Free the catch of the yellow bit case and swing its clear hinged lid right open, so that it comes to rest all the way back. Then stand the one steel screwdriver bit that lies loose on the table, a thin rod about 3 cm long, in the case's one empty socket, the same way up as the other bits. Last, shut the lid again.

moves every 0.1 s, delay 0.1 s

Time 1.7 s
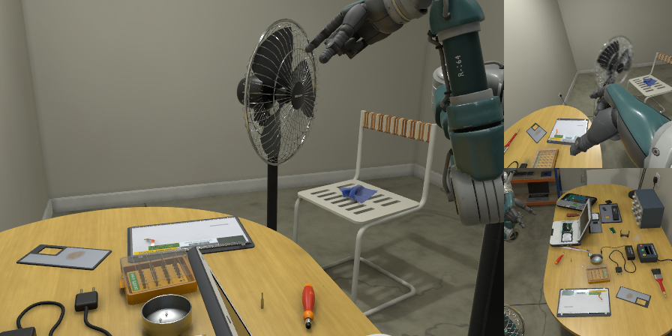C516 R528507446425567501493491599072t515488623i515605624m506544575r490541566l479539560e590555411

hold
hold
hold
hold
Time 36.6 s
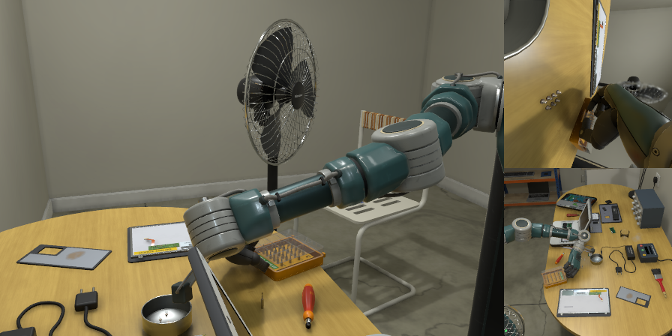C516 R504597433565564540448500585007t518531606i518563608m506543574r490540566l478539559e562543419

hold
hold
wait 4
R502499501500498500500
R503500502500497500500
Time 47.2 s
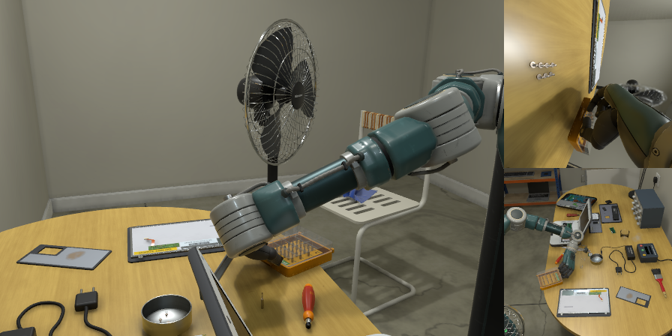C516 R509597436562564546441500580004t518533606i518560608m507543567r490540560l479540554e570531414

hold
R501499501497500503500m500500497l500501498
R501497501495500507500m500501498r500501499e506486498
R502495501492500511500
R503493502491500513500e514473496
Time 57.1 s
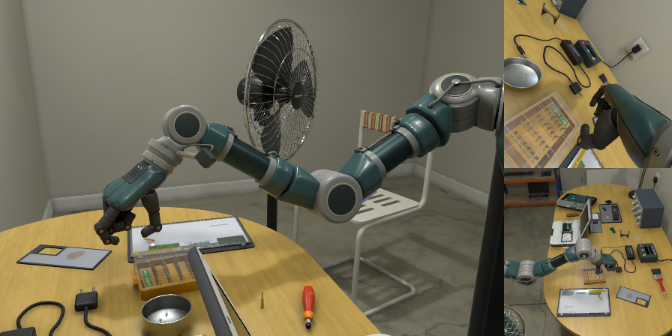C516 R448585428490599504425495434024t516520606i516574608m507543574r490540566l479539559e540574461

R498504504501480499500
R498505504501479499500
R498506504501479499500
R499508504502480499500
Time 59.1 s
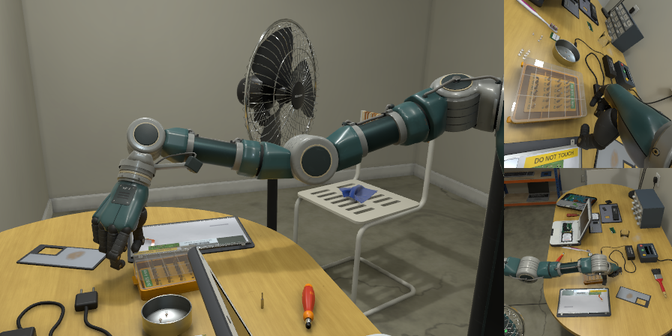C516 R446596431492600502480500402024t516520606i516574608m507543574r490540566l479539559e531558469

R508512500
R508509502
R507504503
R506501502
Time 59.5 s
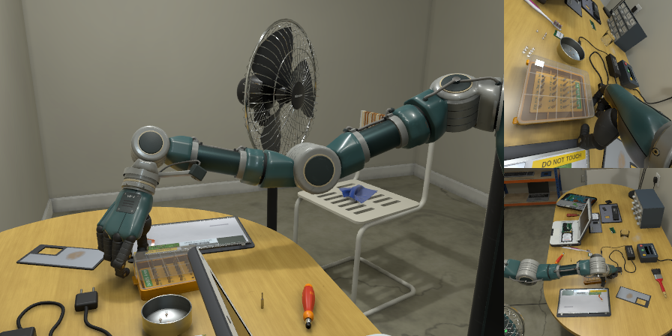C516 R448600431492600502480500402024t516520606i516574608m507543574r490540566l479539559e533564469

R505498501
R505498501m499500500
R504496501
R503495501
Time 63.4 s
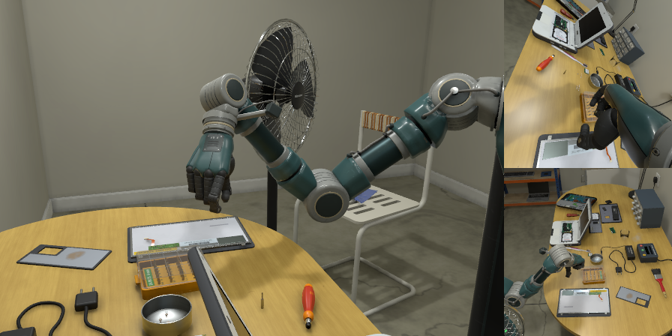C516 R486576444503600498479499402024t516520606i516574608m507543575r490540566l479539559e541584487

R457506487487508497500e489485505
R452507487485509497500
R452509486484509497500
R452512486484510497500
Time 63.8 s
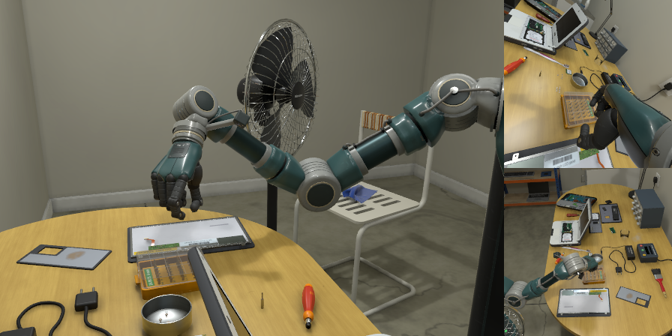C516 R469579439506598482469485406024t516520606i516574608m507543575r490540566l479539559e537578489

R455515486485509497500
R464526488486507497500
R474534491488505498500
R487532494492503499500
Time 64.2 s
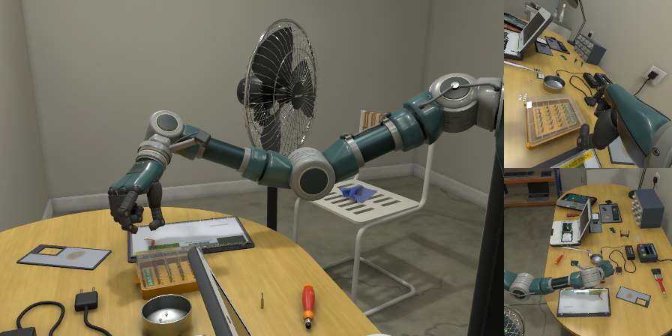C516 R451585433509592461458468415024t516520606i516574608m507543575r490540566l479539559e533570483

R496521497495502500500
R502510499
hold
hold
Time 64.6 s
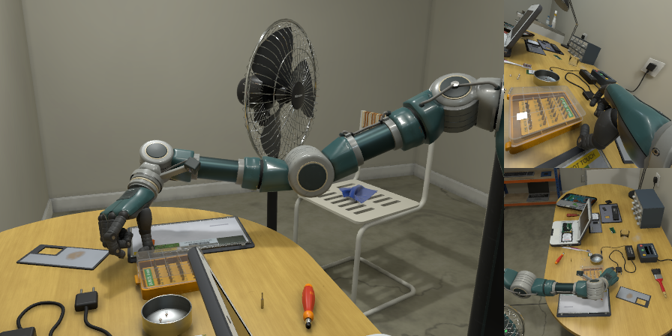C516 R447595431509588453454462420024t516520606i516574608m507543575r490540566l479539559e532569482

hold
R502499500
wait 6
R503498501
hold
hold
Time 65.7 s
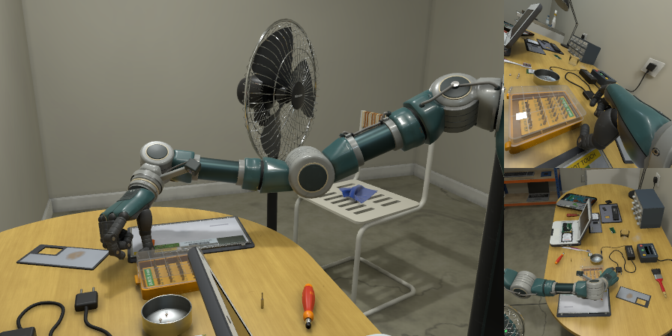C516 R447595431508588453454462420024t516520606i516574608m507543575r490540566l479539559e533569482

R502499500
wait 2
R503500498
R503502496
R504503495
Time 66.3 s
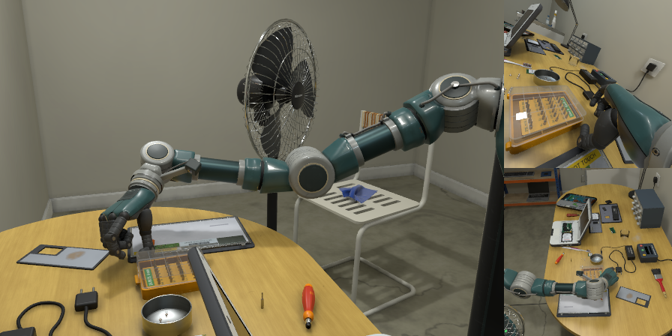C516 R447595431508588453454462420024t516520606i516574608m507543575r490540566l479539559e533570482

R503501497
R503499498
R503498498
R503498498
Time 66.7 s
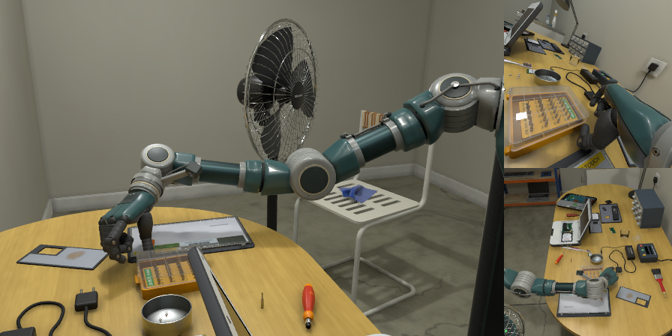C516 R448596429508588453454462420024t516520606i516574608m507543575r490540566l479539559e533570481

R503497499
R503497499
R503497499
R503497498
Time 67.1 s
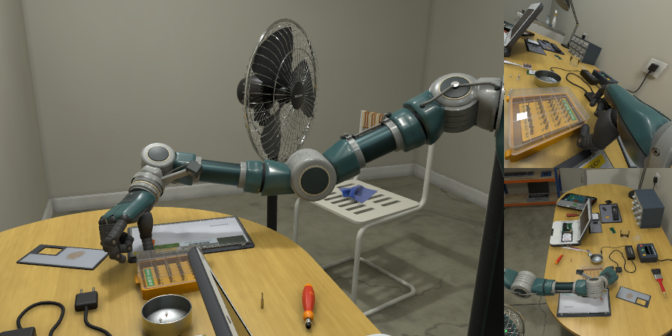C516 R448596429508588453454462420024t516520606i516574608m507543575r490540566l479539559e533571481

R502496499
R502496499
R502495500
R503493500
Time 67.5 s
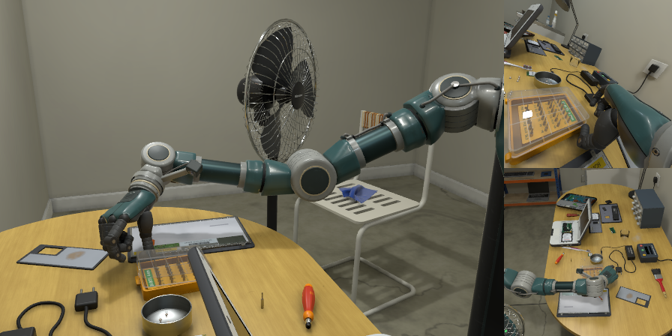C516 R448595428509588453454462420024t516520606i516574608m507543575r490540566l479539559e533570481

R503491500
R504490500
R504489501
hold
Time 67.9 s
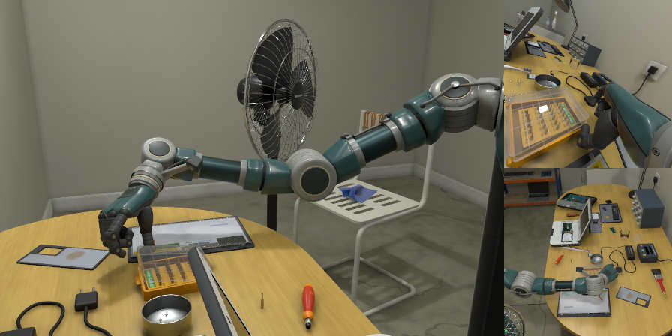C516 R449592428508588453455462420024t516520606i516574608m507543575r490540566l479539559e533571480

R502496501
hold
hold
hold
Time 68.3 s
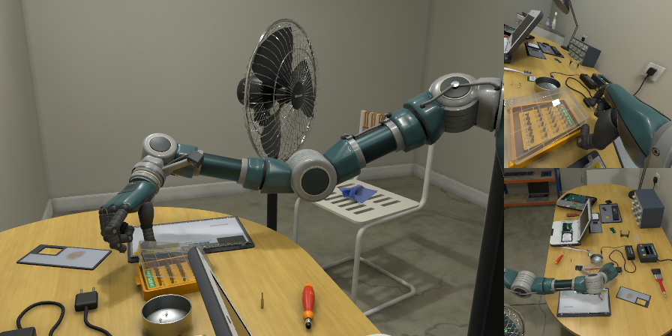C516 R449590428508588453454462420024t516520606i516574608m507543575r490540566l479539559e533571481

hold
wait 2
R503497500498499499500
R503493501496498498500
R504489502495498497500
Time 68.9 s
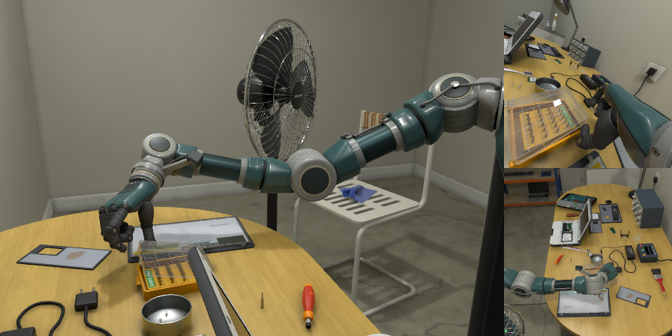C516 R449590428510587452455461420024t516520606i516574608m507543575r490540566l479539559e533570481

R506485502494498497500
R508484503493499497500
R510482503493500498500
R513481504494500499500
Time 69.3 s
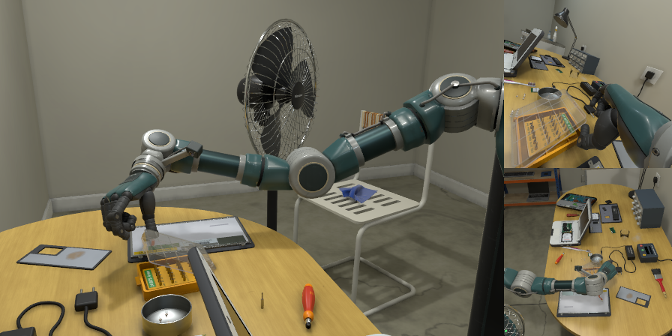C516 R451584429514582445455456423024t516520606i516574608m507543575r490540566l479539559e533569481

R516480504496499501500
R521484506
R525489508499500502500
R527494509499500502500
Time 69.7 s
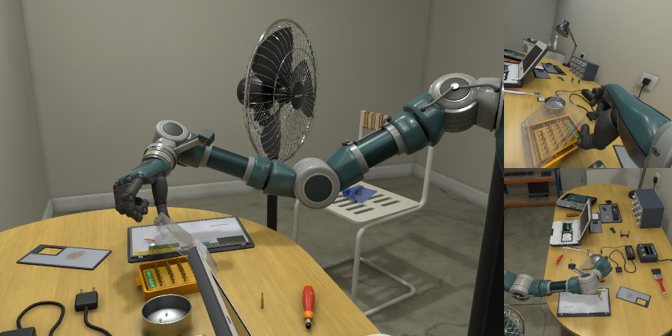C516 R457578430513580441455452424024t516520606i516574608m507543575r490540566l479539559e536576482

R528497510498500502500
R527498509499500502500
R527498509499499502500
R526497509500499502500
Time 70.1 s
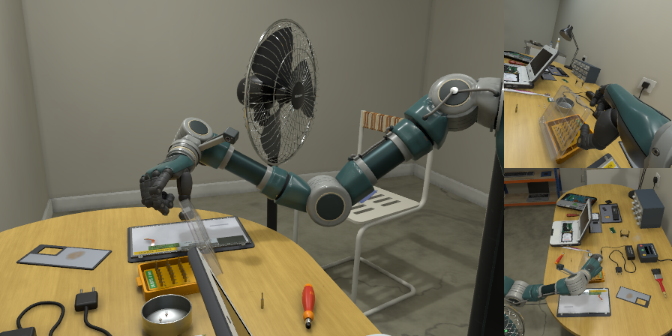C516 R468576434510579440457449426024t516520606i516574608m507543575r490540566l479539559e543586484

R527498509501500503500
R526499508503500502500
R524501508504500502500
R522502508504500501500e511510503
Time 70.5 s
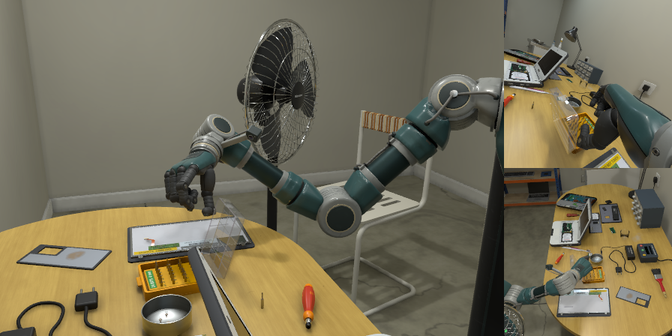C516 R478576437507581442458450424024t516520606i516574608m507543575r490540566l479539559e549594485

R519501506504501502500
R513500504
hold
hold
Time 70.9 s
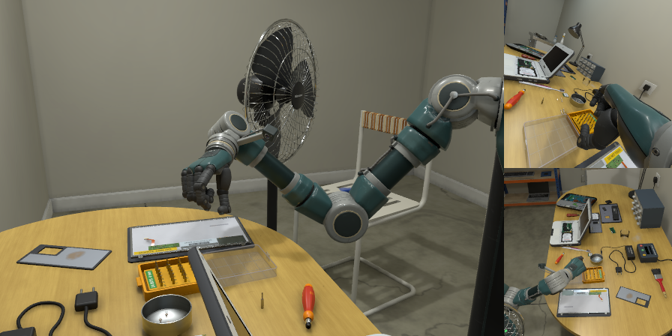C516 R484577439505584445459452423024t516520606i516574608m507543575r490540566l479539559e553598487

hold
hold
hold
R501499500
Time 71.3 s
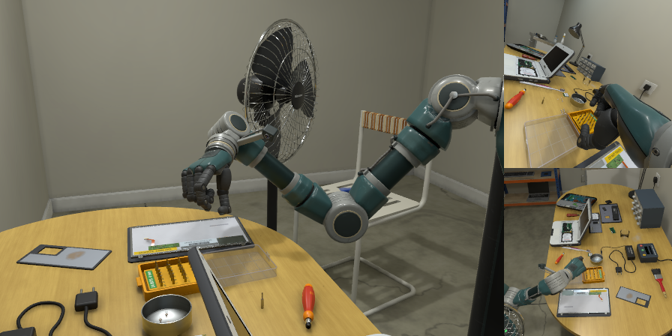C516 R484577439505584445459452423024t516520606i516574608m507543575r490540566l479539559e553598487

R500499500
hold
hold
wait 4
R505501500502497502500t501505500i501494500
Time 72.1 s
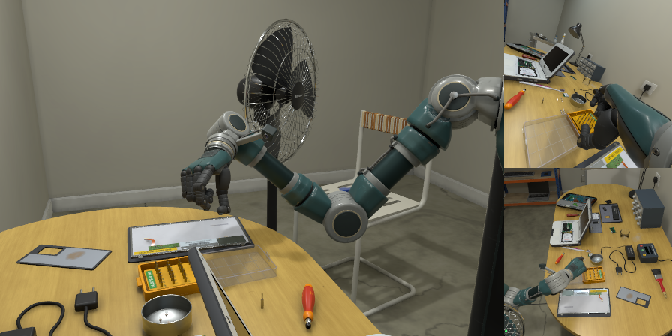C516 R483577439505584445459452423024t516520606i516574608m507543575r490540566l479539559e553597487

R510503499505494503500t501510500i501489500
R515505499508490506500t501510500i501489500
R518506499509488507500t501508500i501495500
R520506499510487508500t499496500i500499499e498498517
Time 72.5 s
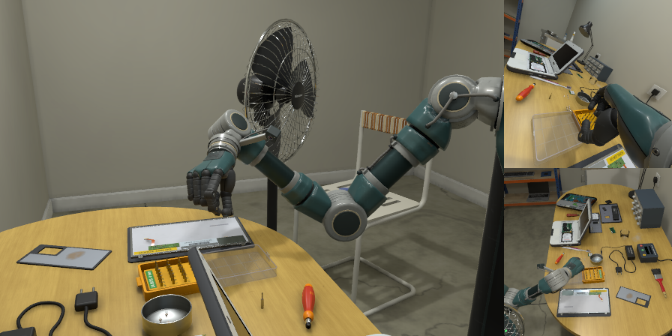C516 R487579439505588453469456416010t517529606i518564608m507543575r490540566l479539559e553597488

R521507499510486508500t500499499i501496498m500500498r500500498l500500499e497496524
R521507499510486508500t500498500i500499500m499500500r500500501l500500501e497494529
R520507499510486508500t501503500r500500501l500500501e496493528
R520507499510487508500t500501500i500500501m500500501r500500501e496493522
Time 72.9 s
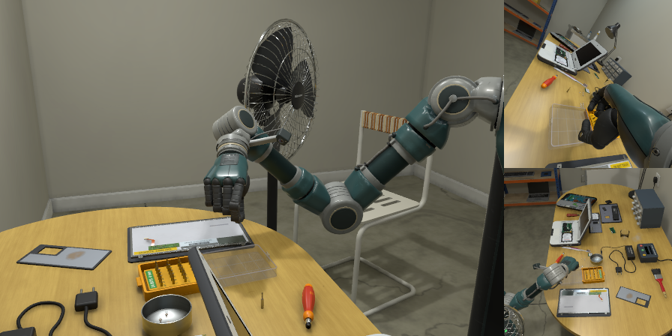C516 R495582439503594466490467406009t517528606i518562607m506543574r490540566l479539560e552596497

R521508499510487508500t501504498i501496498m500500499r500500498l500500498e496492521
R521508498510487508500t500502500i499500500m500501500r500500499l500500499e496491522
R521509499510487508500t500502500i500499500e496490520
R521511499510486508500t500500501i500502501m500500501r500500501e496490519
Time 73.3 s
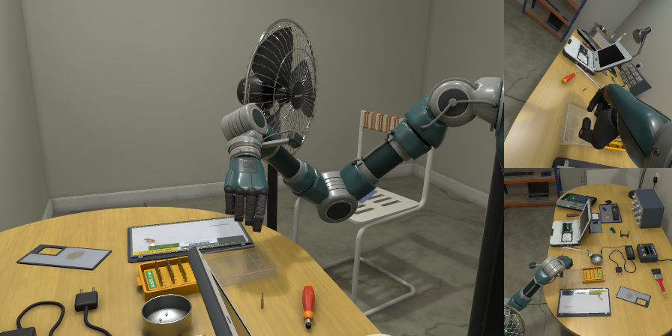C516 R503586439497598481511481402006t518531606i518561607m506544574r490540565l478539559e551593506

R521513499510486507500i500501500e496488520
R519521499509487507500e500493517
R516528499508489506500
R510529499505494504500
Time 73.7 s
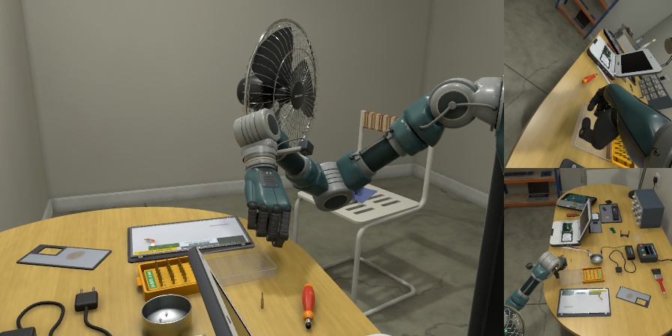C516 R510593439489599493530496405006t518531606i518562607m506543574r490540566l478539559e550589514

R503522499
R498513499
R495504498
R492499497
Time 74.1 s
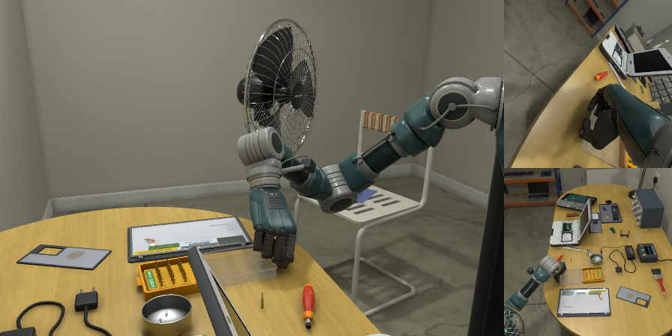C516 R510601438487599496533500406006t518531606i518562607m506543574r490540566l478539559e553591515

R490499496
R489500496
R489499496
R489499496
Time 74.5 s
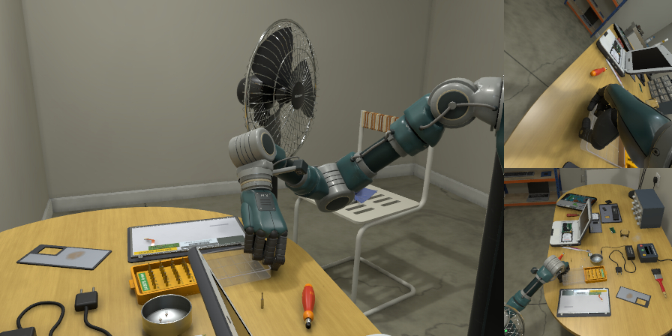C516 R506601437487599496533500406007t518531606i518562607m506543574r490540566l478539559e550590513

R491499496
R493499497
R496499498
R498499499
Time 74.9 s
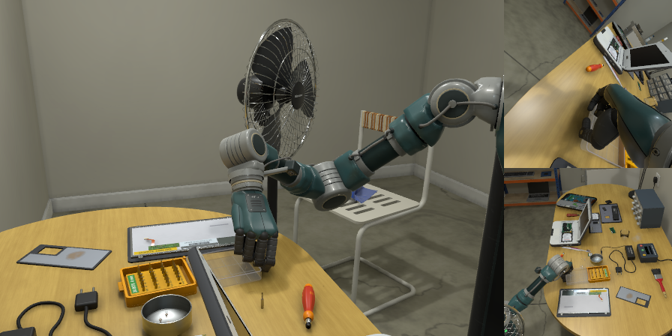C516 R502601435487599495533500406007t518531606i518562607m506543574r490540566l478539559e548588511

hold
hold
hold
R503489501
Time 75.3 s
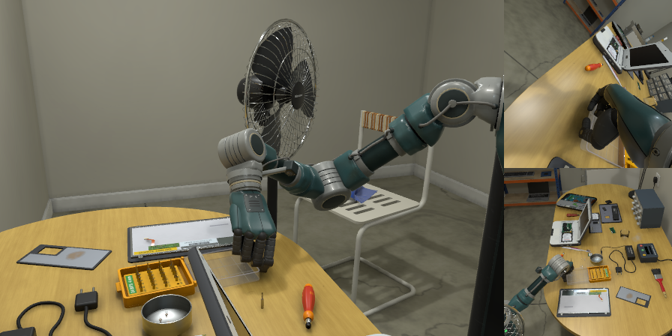C516 R502601435487599495533500406007t518531606i518562607m506543574r490540566l478539559e548588511

R505478500
R506470490499505499500
R505471478498511497500
R504478468498515496500
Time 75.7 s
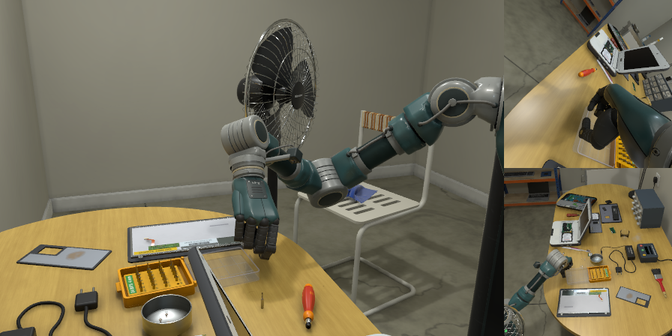C516 R503593433488599495529499404007t518531606i518562607m506543574r490540566l478539559e546586510

R502487464497516496500
R501493463497516496500
R501496464496516495500
R501497464497517496500
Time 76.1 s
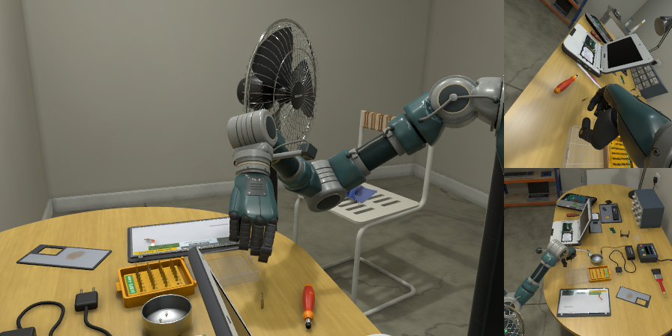C516 R503588418493600494507495400007t518531606i518562607m506543574r490540566l478539559e542584501

R501499465497517496500e503507473
R501503469497517497500
R502508474497516497500
R502512485498512499500
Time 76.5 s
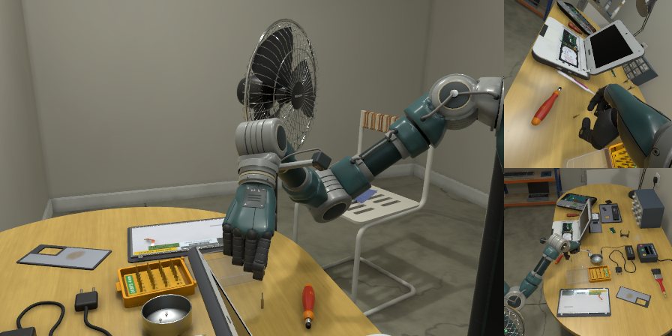C516 R503589405498600492483491402007t518531606i518562607m506543574r490540566l478539559e543586491

R501511495499508500500
R501508501
hold
hold
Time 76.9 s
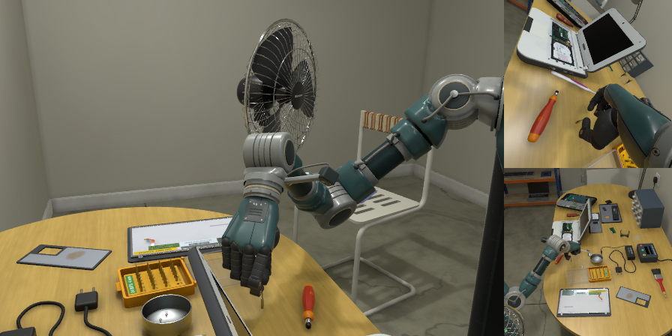C516 R503593402497600491474490404007t518531606i518562607m506543574r490540566l478539559e545589489

R501499500500500500500
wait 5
R502505503t500501500i500499500
R502511506t500504499i500497499m500500498r500500499l501500499
R502514505t500501500i500499500m500500499r500501500l501500500
R501512502t500503499i500497499m500500499r500500499l500500499
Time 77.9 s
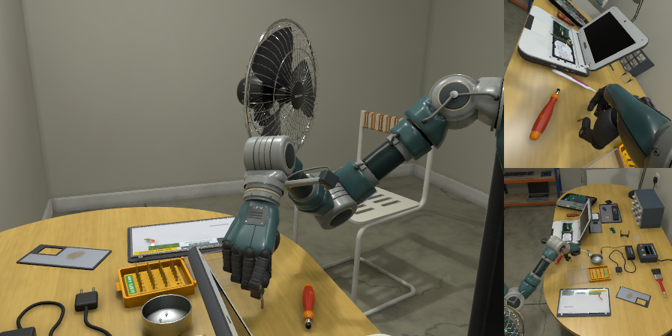C516 R503595403498600491474491404005t518532606i518561607m506543574r490540566l479539559e546591490

R501509500t500499501i500501501m500500501r500500501l500500501
R501505500
hold
hold
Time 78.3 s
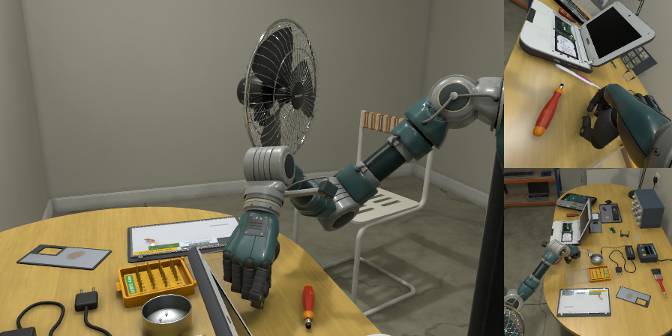C516 R503599403498600491473490404004t518533606i518561608m506543574r490540566l479539559e548592492

hold
Rt499505500i500495500
hold
Ri501495500
Ri501495500
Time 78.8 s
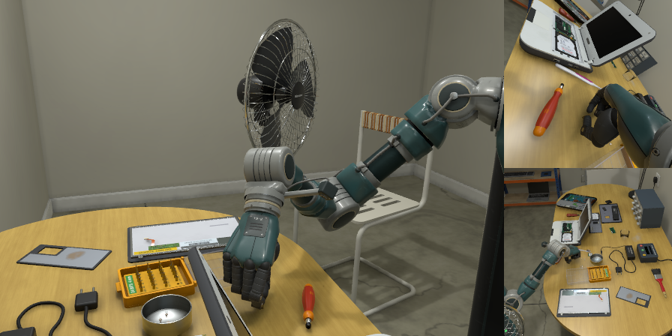C516 R503599403498600491474490404000t517537607i518557608m506543574r490540566l479539560e548592492

Ri501495500
Rt500501499i500495499
Rt501499499i500499499
Rt501503498i500497498m500500499r500500499l500500499
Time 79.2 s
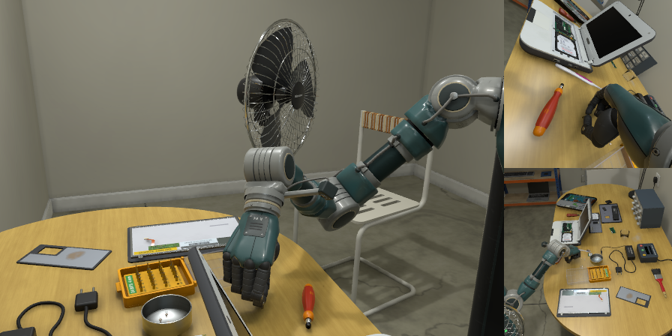C516 R503599403498600491474490404000t517538607i519552608m506543574r490540566l479539560e548592492

Rm500500498r500500497l500500498
Rt501504498i501496498m500500497l500500497
Rt501505498m500500497r500500497
Ri501495498m500500497r500500497l501501498
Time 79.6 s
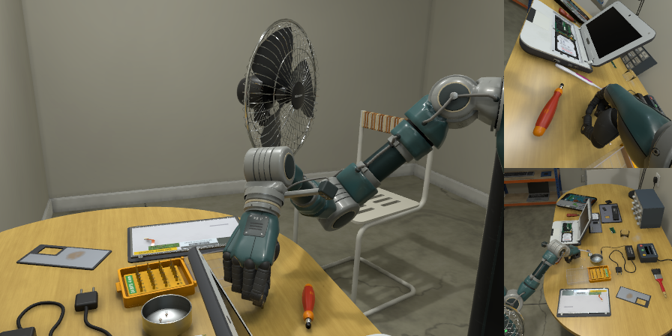C516 R503599403498600491473490404000t518538606i519552608m506543571r490540564l479539557e548592492

Rt500506497i501495497m500500497l501501498
Rt500507497i501494497m500500497r500501497l500501498
R501496501t500508496i501493496m500500497l500500498
R501492501
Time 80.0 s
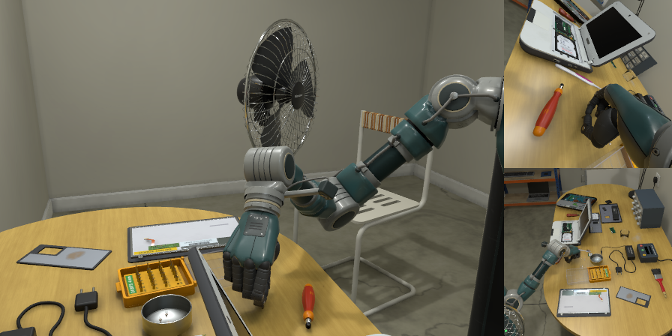C516 R503599403498600491473490404000t518538606i520552608m506544568r490541560l479540555e548592492

R501485500t501509495i501491494m500501498r500501498l500501498
R502482500
R502487500i501490494m500501498r500501498l500501498
R501495501
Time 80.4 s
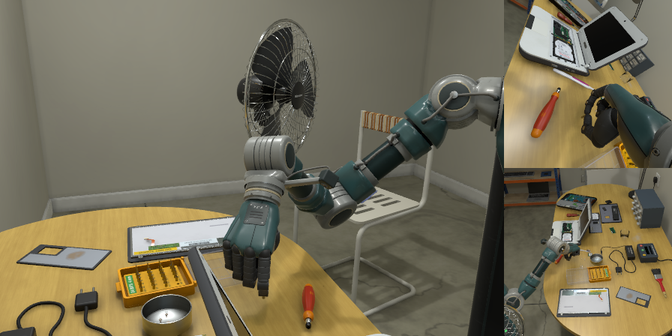C516 R504593403497600491474490404000t517538606i522552608m506544565r490542558l478541553e546590491

Rt502510495i499491494m500500498r499501498
hold
hold
hold
